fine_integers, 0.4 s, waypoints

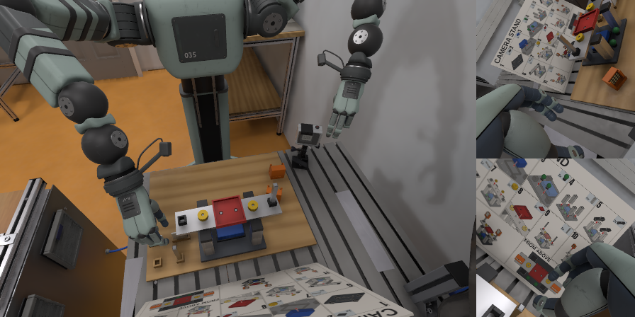R 612 -145 178, -1 26 -97, 100 1 0, 14, tips 13 21 104, 13 58 105, 6 37 62, -9 34 55. L 436 293 225, 0 1 -100, -86 52 0, 44, tips 13 -11 104, 20 -68 105, 5 -68 105, -8 -34 55. Base. Camera 845 -40 635, -65 13 -75, 20 98 0
61209,-14464,17769,-20657,-20948,-2656,1356,1270,2139,10413,1274,5804,10543,563,3707,6183,-860,3359,5524,43602,29284,22493,-15430,27311,111,4437,1270,-1082,10424,2015,-6800,10542,510,-6758,10471,-819,-3410,5512,0,0,0

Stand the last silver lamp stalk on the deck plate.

61193,-14465,14504,-20646,-21001,-2668,1359,1297,2150,10418,1312,5752,10462,559,3692,6128,-860,3358,5535,43597,29373,22469,-15430,27311,101,4456,1302,-1071,10418,2013,-6820,10543,508,-6777,10475,-817,-3410,5522,-17,-8,3
